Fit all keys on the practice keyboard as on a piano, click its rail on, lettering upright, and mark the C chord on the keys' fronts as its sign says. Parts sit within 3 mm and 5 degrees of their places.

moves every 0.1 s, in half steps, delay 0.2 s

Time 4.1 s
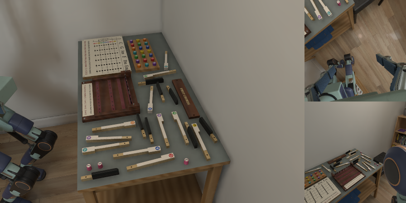C541 R362656399500600500488500401138e311560465

hold
B504502505
B515506517
B528512533
B540518548
B548522558
B552523563
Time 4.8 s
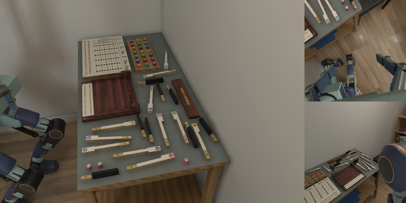C541 R380656409500600500497500400138e323560471

B551523562
B547521557
B537517545
B526511531
B512505514
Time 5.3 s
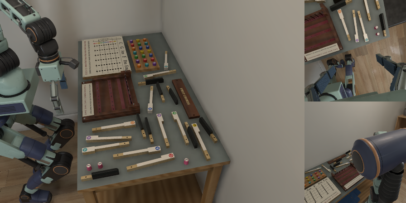C541 R420656440499600499519500402138e350560487

hold
hold
hold
hold
hold
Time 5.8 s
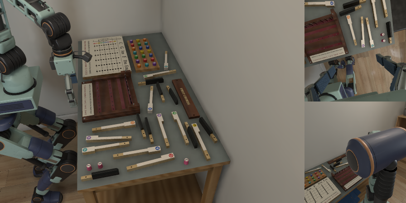C541 R424656444500600500521500402138e353560489

R507502512500496500460
R519504527502492498460
R534506546504486498460
R545510562504482496460
R560512585506476494460
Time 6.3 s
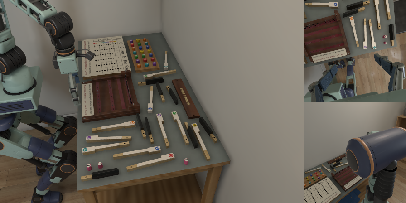C541 R428657449500600501527501404116e354560490

R567512598506472494460
R573514602506470492460
R573514602509470490460
R571514602509470490466
R573514600507472490500
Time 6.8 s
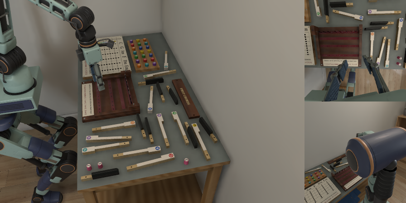C541 R446661475505600507551504414044e362562491

R571514600507472490500
R573514604507470490500
R573516602507470490500
R571516600507472488500
R573514602507472488500
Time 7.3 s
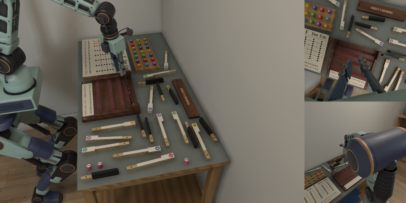C541 R466665502509598515573503431025e376566493

R573514602505472488500
R573516600505470486500
R573514602505470486500
R571512600505472486500
R573514600505472484500
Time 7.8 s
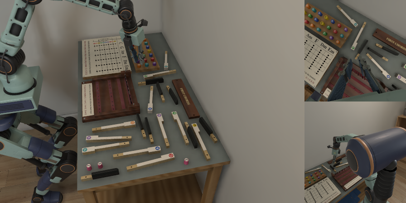C541 R486669530514596522589498454025e393576498

R573514598503474484500
R573514600503474484500
R573516600503472484500
R571520596503474484500
R567540590503476484500
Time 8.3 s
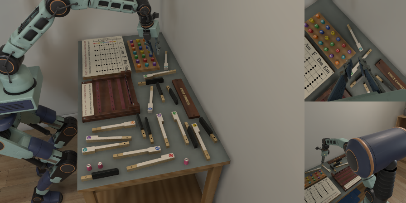C541 R506673558519594529597487479025e410594508

R558562579503478486500
R539574550503486490500
R521572523
R508552502
R502532498
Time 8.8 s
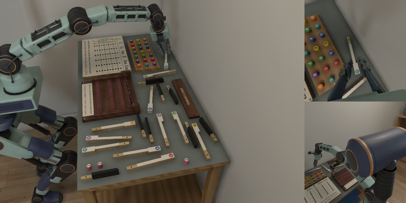C541 R518689575522591534598479494025e421617518

R500514498500500498500
hold
R500500498
hold
hold
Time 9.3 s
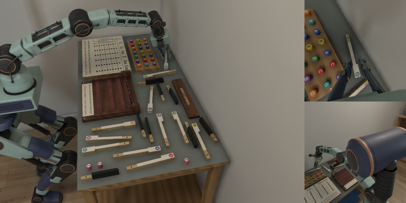C541 R518693575523591534597478494025e422617518

hold
R500508504498500500500
R498516506494500502500
R496520508494502502500
R498518506494502500500
R500518502496500500500
R500524500
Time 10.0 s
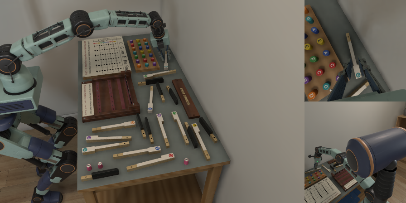C541 R518696576523592531597478494025e422619521

R500522500
R500516500
R500508500
hold
hold
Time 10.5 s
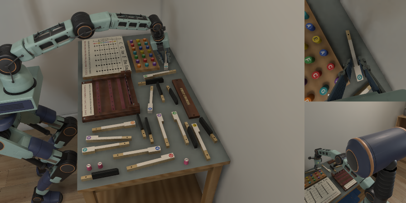C541 R518701576522593530597478495025e422622521

hold
hold
R500500500500500500475
hold
hold
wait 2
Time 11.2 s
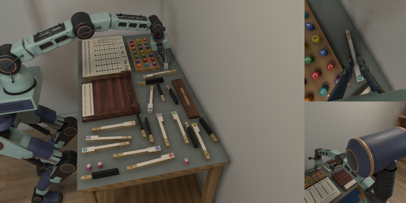C541 R518701576523593530597478495013e422621521

hold
R500492500
R500476500
R496452500500502500500
R492428496500504502500
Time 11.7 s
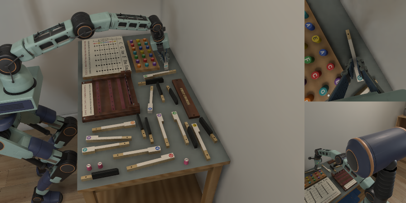C541 R518700576522593530597478495012e422621521

R475426483500510504500
R450444467502522506500
R432460454502532506500
R417476442502538508500
R401492431501544512500
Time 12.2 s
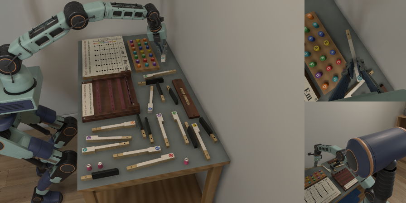C541 R510684571524593528596480482012e412599516

R390498424501550512500
R386502422501552512500
R386502424503552512500
R390502424503550510500
R388504424504550508500
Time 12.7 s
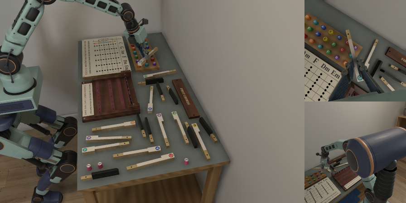C541 R480681551528594519577489437012e388573510

R386502424504552508500
R390502426504552508500
R392504426504550506500
R403510435502544504500
R423514448502536504500
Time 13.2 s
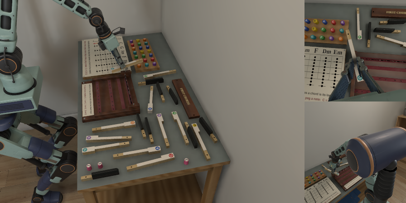C541 R452681532530595510543496410012e361561504

R450518465502524504500
R475520483500510502500
R490514493500504502500
hold
R500502500
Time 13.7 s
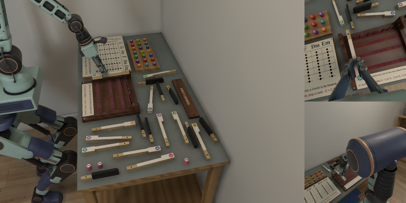C541 R437685522531595505521498402012e352560501

hold
hold
hold
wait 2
R500504500498500500500
R502506500
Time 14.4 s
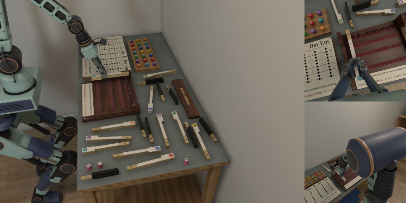C541 R437686522530595505520499402012e353560501

R502508498498498500500
R500508498
R500510500
R500512500
R500512500
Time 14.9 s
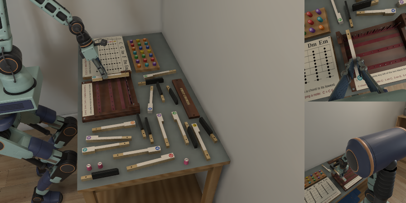C541 R437688522531595504521497402012e355560502

R500512500
R500512500
R500512500
R500510500
R500510500
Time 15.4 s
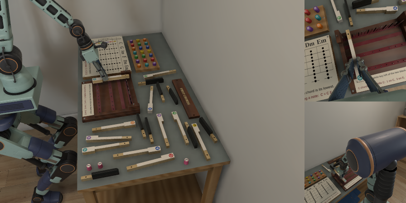C541 R437691522531595504521497402012e357561503

R500512500
R500512500
R500510500
R500510500
R500512500
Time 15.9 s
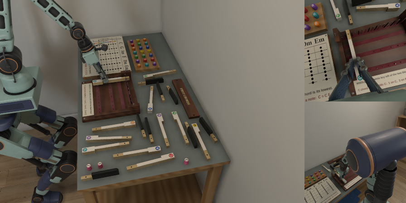C541 R437694522530595504521497402012e360561504

R500512500
hold
hold
R500500500498500500512
hold
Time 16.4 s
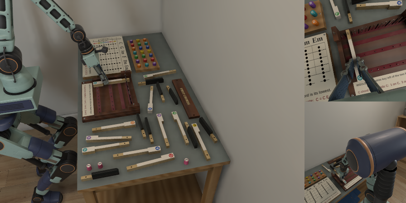C541 R437696522531595504521497402012e361562505

hold
hold
hold
R500490500
R500474502
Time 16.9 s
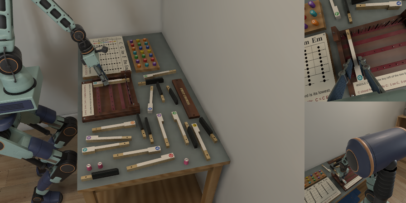C541 R437696522531595503521497402024e361562505

R516456507
R537442514500498502500
R569448526500496504500
R598460537500496506500
R616480544500496508500
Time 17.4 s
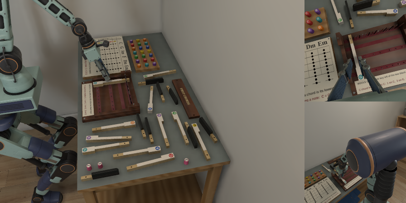C541 R443686524530595504522497403024e360561504

R622490546500496508500
R622498546500496506500
R622498544500496504500
R624500547500496504500
R624504547500496504500
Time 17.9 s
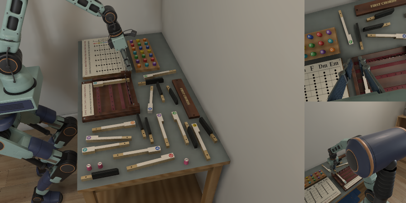C541 R474682535522597504526498403024e387574513

R614510544500496504500
R602514537500496502500
R590520533502496500500
R573536526502498500500
R553546519500498500500
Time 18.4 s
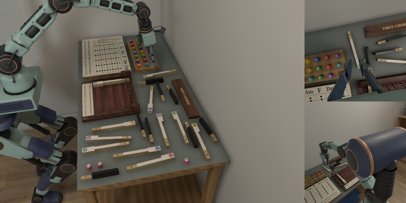C541 R504684547516599504530499405024e412600520

R527538511
R510524505
hold
R500502500
hold
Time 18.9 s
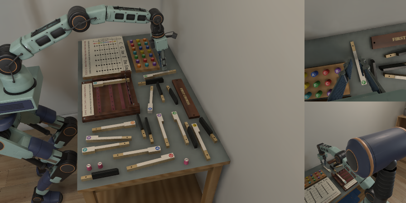C541 R513694550515599504531499405024e419614522

hold
R500500500
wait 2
R500508498
R500516496
R500520494
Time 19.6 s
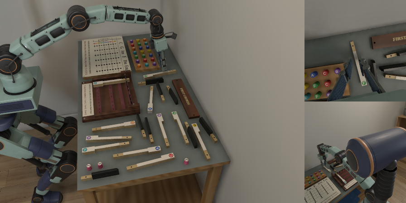C541 R513694550515599504531499405024e419613522

R502518496502500500500
R500520498
R500522500
R500516500
R500506500
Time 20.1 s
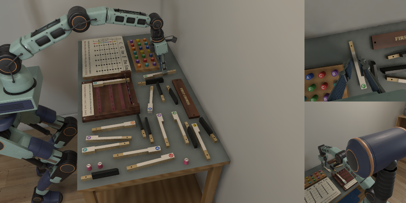C541 R513699549515599505531500405024e420614521

hold
hold
R500500500500500500476
hold
hold
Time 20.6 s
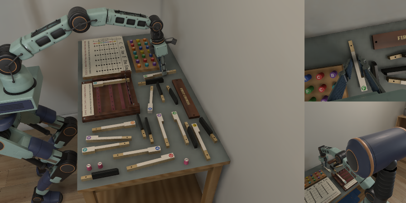C541 R513701549515599505531500405024e420615521

hold
hold
hold
R500498500
R500484500
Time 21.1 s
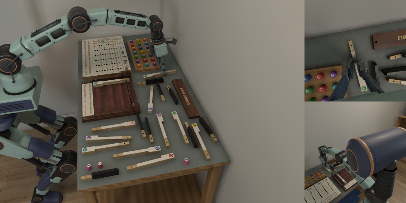C541 R513701549515599505531500405011e420615521

R498466500
R490440497
R476424493500502500500
R445426485
R415444478500504500500
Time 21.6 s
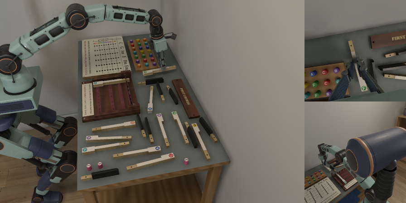C541 R511689548516599505530500405011e416607520

R395460470498506500500
R378476464498506502500
R372492461500504504500
R370500461500506504500
R370504461498506504500
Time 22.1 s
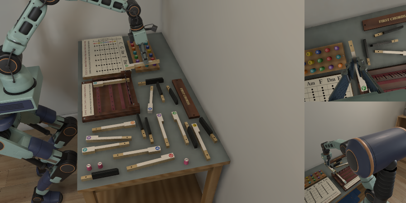C541 R482679540517598504526500404011e392577514

R368508461498506504500
R388516468500506504500
R411524475
R445528483
R476524493498502502500
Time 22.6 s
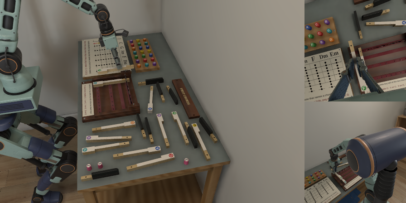C541 R451682532517599504522500402011e369564507

R494518498
hold
hold
hold
hold
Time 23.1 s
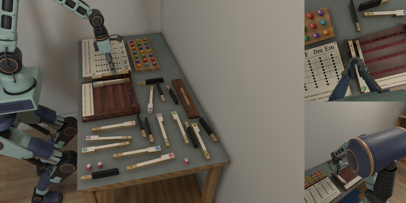C541 R448686531516599503521499402011e369564508

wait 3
R500504502500500502500
R500508502
R500510500
R498510500
R500510500
R500510500
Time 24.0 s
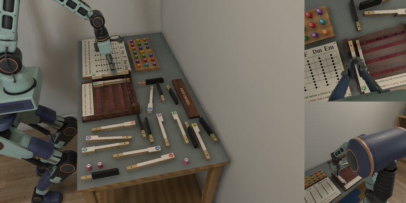C541 R448688531515599503521499402011e370565508

R500512500
R500512500
R500510500
R500510500
R500510500500500502500
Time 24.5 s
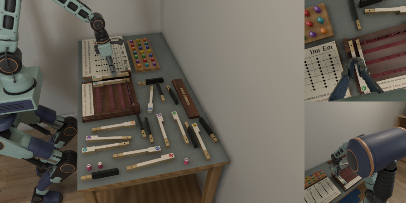C541 R448691531515599503521499402011e372565509

R500510500
R502508500500500502500
R500508500500500502500
hold
hold
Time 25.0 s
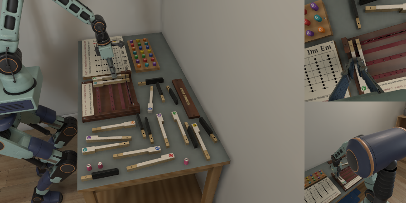C541 R448693531513599502521500402011e374566509

hold
hold
R500500500500500500510
R500500500500500500508
hold
hold
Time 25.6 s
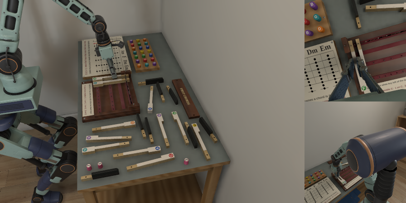C541 R448693531513599502521500402017e374567509

hold
R500492500
R500480500
R500462500
R500448500
R500454500
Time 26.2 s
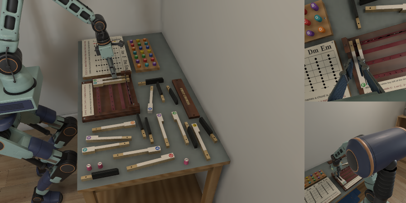C541 R448690531513599502521500402020e372565508

R502470500
R500488500
R500496500
hold
hold
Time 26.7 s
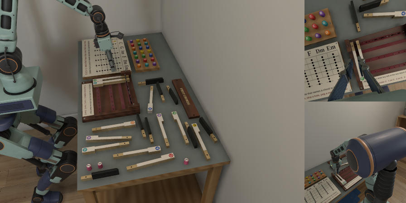C541 R448682531513599502521500402020e368564507

hold
B499499500
B499495500
B500491500
B500487500
B500483500
B500480500
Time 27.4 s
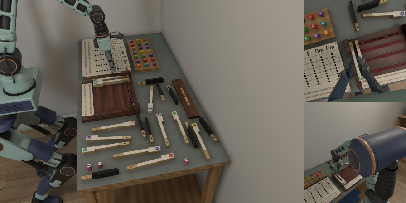C541 R448682528513599502521500402020e369564504

B500476500
B500473500
B500470500
B499468500
B499466500
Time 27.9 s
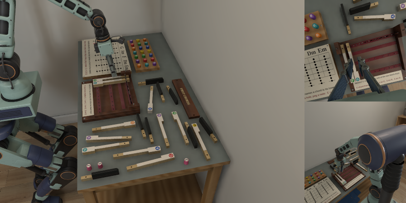C541 R451682516513599502521500402020e371564490

B500464500
B500463500
B500463500
B499463500
B499462500
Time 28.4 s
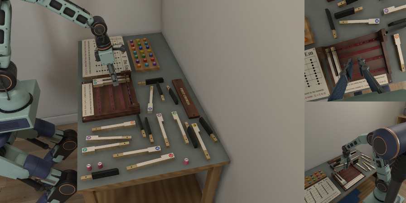C541 R455682497513599502521500402020e375564471

B499462500
B500464500
B500465500
B500468500
B500470500
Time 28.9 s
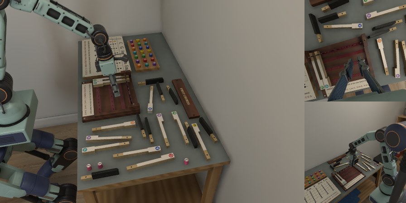C541 R459682477513599503521500402020e379564451

B500472500
B499475500
B499479500
B500483500
B500487500
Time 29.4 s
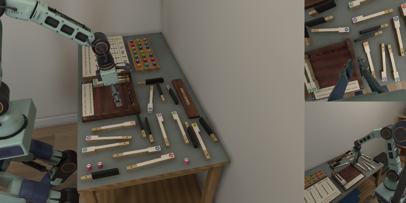C541 R462682462513599503521500402020e382564437

R500500502 B500490500
B500494500
hold
hold
R504492506500496500505
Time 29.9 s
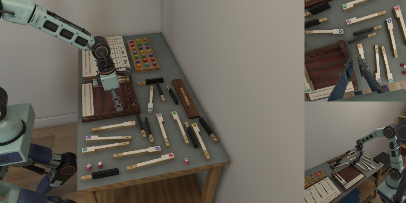C541 R463682456513599503521500402020e383564433

R511482515498488500500
R524482533496472502500
R537488552494458504500
R551494567492444506500
R558496579492434506500
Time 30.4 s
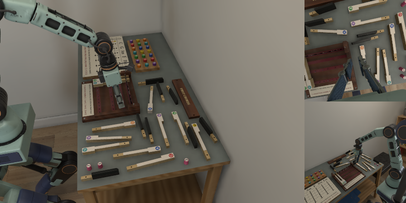C541 R467679462512599502535498406025e388566435

R562498585494430506500
R562500585494430504500
R564506585496430504500
R564512585496430504500
R560526579498434506500
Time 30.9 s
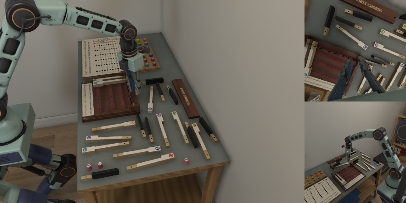C541 R483678484505600500584496445025e409580445

R556540575500438504500
R541554552500456502500
R523558529500476500500
R509544513
R504526502502498498500
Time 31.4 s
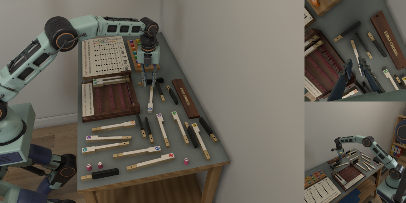C541 R496688501499600499600501494025e425602455

R500510498
hold
hold
R500500500
hold
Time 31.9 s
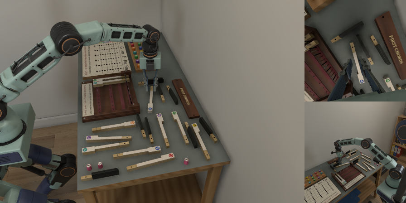C541 R497694502500600500600500497025e425603455

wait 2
R502510502
R504520502
R504524502
R502520500
R500520500
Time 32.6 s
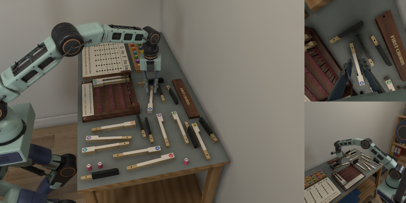C541 R497697502500600500600500497025e426605455

R500520500
R500514500
hold
R500500500
hold
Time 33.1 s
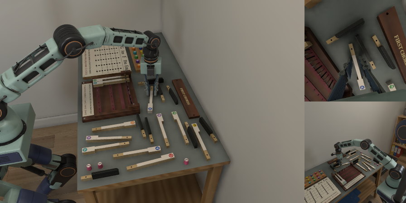C541 R497701503500600500600500497025e427606456

R500500500500502500475
R500500500
hold
hold
hold
hold
